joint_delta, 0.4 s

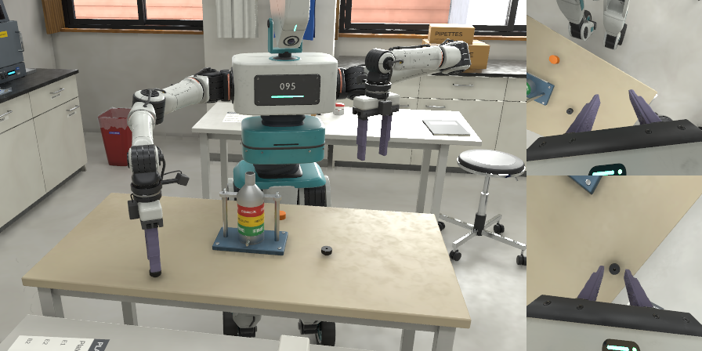R joints 91 35 -103 44 -80 82 -95, 614 -376 43, 0 0 -100, 97 23 0, 48. L joints 125 55 -105 124 114 -92 91, 349 220 203, 0 0 -100, -42 91 0, 69. Torso joints 316. Base. Camera 1684 -201 693, -92 8 -38, 8 100 0

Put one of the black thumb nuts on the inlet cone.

R479493500488498481497500 B500500500
